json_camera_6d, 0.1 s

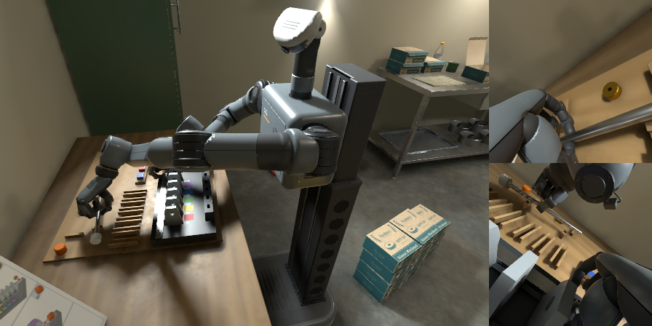R -303 53 1038, -7 84 55, -98 3 -18, 7, tips 17 29 108, 25 60 110, 6 45 63, -14 43 56. L -458 169 865, 12 92 38, 73 -34 59, 0, tips 15 -33 107, 24 -52 108, 6 -45 63, -14 -43 56. Base. Camera 673, 2 -83 -56
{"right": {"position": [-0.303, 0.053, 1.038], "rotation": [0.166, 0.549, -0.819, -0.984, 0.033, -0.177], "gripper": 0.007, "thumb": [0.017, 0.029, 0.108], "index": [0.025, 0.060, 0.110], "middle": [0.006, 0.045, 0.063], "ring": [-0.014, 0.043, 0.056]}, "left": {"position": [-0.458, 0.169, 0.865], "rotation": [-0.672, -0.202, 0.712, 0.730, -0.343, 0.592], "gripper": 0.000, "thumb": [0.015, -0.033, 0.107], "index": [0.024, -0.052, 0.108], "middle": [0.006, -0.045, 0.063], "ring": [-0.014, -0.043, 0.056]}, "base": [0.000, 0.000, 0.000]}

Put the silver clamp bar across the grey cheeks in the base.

{"right": {"position": [-0.303, 0.053, 1.037], "rotation": [0.172, 0.548, -0.818, -0.983, 0.036, -0.182], "gripper": 0.000, "thumb": [0.019, 0.041, 0.102], "index": [0.024, 0.049, 0.103], "middle": [0.006, 0.045, 0.063], "ring": [-0.013, 0.042, 0.057]}, "left": {"position": [-0.458, 0.169, 0.868], "rotation": [-0.688, -0.188, 0.701, 0.714, -0.347, 0.608], "gripper": 0.000, "thumb": [0.025, -0.055, 0.094], "index": [0.022, -0.034, 0.094], "middle": [0.006, -0.045, 0.063], "ring": [-0.013, -0.043, 0.056]}, "base": [0.000, 0.000, 0.000]}
